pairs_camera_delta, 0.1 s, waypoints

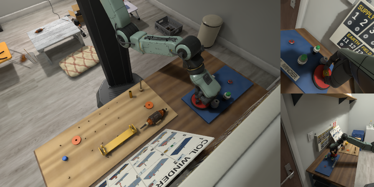R 287 18 700, 5 54 84, 71 57 -41, 8, tips 10 37 148, 28 74 150, 8 54 84, -13 50 74. Base. Camera 673, -5 -54 -84

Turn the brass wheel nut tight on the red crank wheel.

position x=+0 y=-1 z=+0 grip=-8 thumb thumb_x=+9 thumb_y=-1 thumb_z=+0 index index_x=-8 index_y=+3 index_z=+0 middle middle_x=+0 middle_y=+0 middle_z=-1 ring ring_x=+0 ring_y=+0 ring_z=+0 | base forward=+0 left=+0 turn_left=+0.0
